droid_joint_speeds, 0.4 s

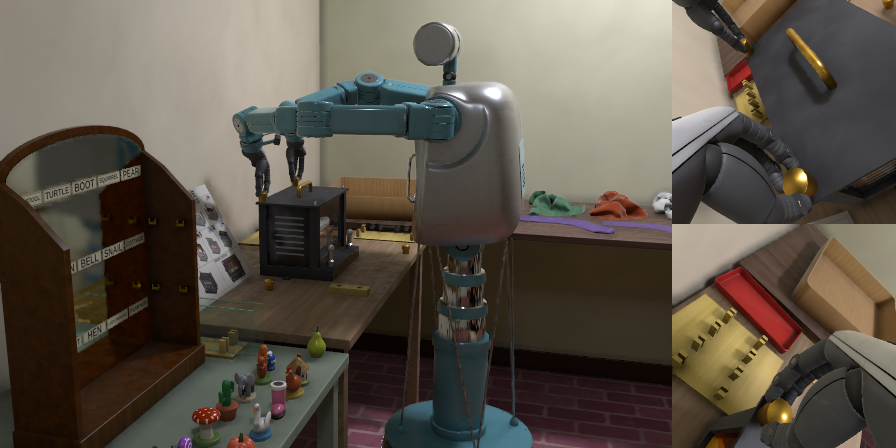R joints 109 8 -118 62 97 -93 141, 577 -142 248, 1 21 -98, -3 -98 -21, 19, tips 12 28 124, 25 59 125, 8 65 125. L joints 98 26 -97 63 114 -67 -50, 580 142 248, -3 20 -98, -15 97 20, 17, tips 17 -29 124, 24 -65 125, 5 -57 124. Torso joints 327. Base. Camera -249 2172 644, 28 -94 -22, -96 -28 0

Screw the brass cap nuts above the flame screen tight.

[-0.05, -0.06, 0.04, -0.16, 0.10, -0.13, 0.26, 0.96, 0.004, 0.001, 0.000, 0.000, 0.000, 0.000, 0.000, 0.000, 0.000, -0.04, -0.06, 0.08, -0.12, 0.04, -0.19, -0.42, 0.98, -0.003, 0.001, 0.002, 0.000, 0.000, 0.000, 0.000, 0.000, 0.000, 0.000, 0.000, 0.000, 0.000]
